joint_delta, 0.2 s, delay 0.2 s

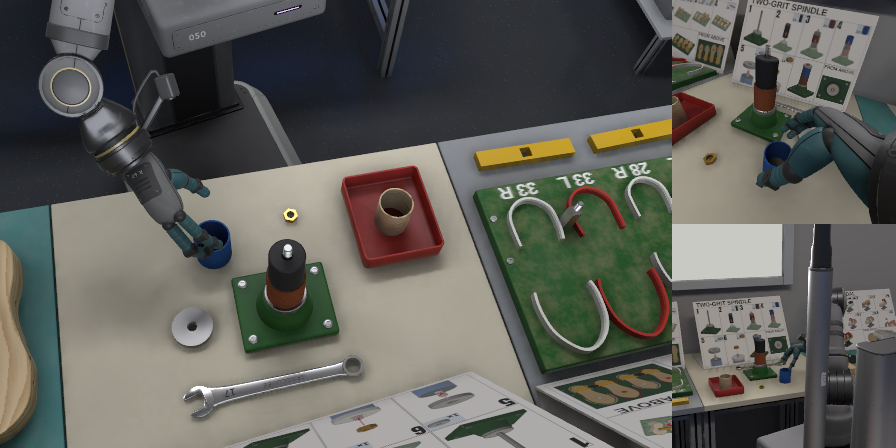R joints 31 32 -5 98 70 47 -60, 535 -156 77, 12 56 -82, 98 -22 -1, 64, tips 12 1 105, 18 78 106, 3 78 106. Torso joints 522. Camera 941 -248 824, -39 27 -88, 43 90 9

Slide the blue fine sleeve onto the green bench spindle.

R511564519471538480450489t500504500i500493500m500493500
